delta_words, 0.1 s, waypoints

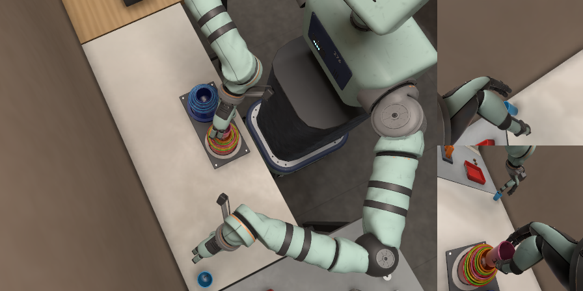R 4 867 245, 0 100 0, -54 1 -84, 35, tips 12 14 104, 18 62 105, 3 63 105. L -37 914 -60, -1 100 1, 78 0 63, 69, tips 13 2 105, 18 -81 106, 3 -80 105. Base. Camera 1050, -1 98 22, 100 1 0

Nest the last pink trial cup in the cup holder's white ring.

R left 1 away 1 tipaway 0 close 14t501510498i499493498m500496499 L left 11 down 32 near 89 ccw 12 open 1t500501500i500500500m500500500 B500500500
